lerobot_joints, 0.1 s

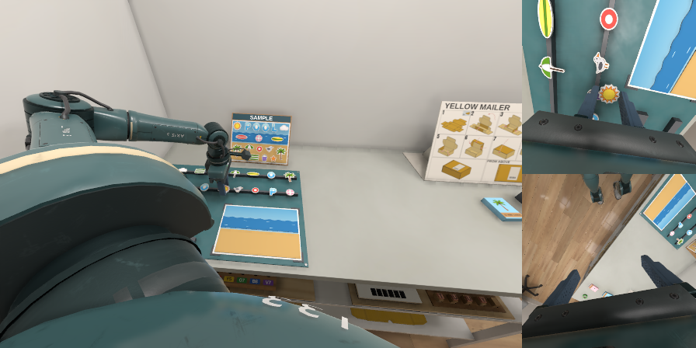R joints 152 15 -122 76 -32 99 -132, 407 -85 505, 0 0 -100, 0 100 0, 110. L joints 44 90 -68 104 -96 66 -35, 337 490 49, 0 0 -100, -77 -64 0, 37. Torso joints 466. Base. Head 45 42. Camera 88 59 547, 53 52 -67, 71 -71 0
{"right_j1.pos": 151.9, "right_j2.pos": 15.5, "right_j3.pos": -122.0, "right_j4.pos": 76.3, "right_j5.pos": -32.0, "right_j6.pos": 98.9, "right_j7.pos": -132.3, "right_grip.pos": 100, "left_j1.pos": 43.8, "left_j2.pos": 90.3, "left_j3.pos": -68.2, "left_j4.pos": 103.6, "left_j5.pos": -96.0, "left_j6.pos": 66.2, "left_j7.pos": -35.4, "left_grip.pos": 33, "t1.pos": 466.0, "forward.pos": 0.0, "left.pos": 0.0, "turn_left.pos": 0.0, "pan.pos": 45.0, "tilt.pos": 42.1}

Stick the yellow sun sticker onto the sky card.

{"right_j1.pos": 151.9, "right_j2.pos": 15.4, "right_j3.pos": -122.0, "right_j4.pos": 76.2, "right_j5.pos": -32.0, "right_j6.pos": 98.8, "right_j7.pos": -132.3, "right_grip.pos": 100, "left_j1.pos": 42.0, "left_j2.pos": 90.7, "left_j3.pos": -69.2, "left_j4.pos": 111.1, "left_j5.pos": -99.8, "left_j6.pos": 64.6, "left_j7.pos": -27.4, "left_grip.pos": 31, "t1.pos": 466.0, "forward.pos": 0.0, "left.pos": 0.0, "turn_left.pos": 0.0, "pan.pos": 44.9, "tilt.pos": 42.1}
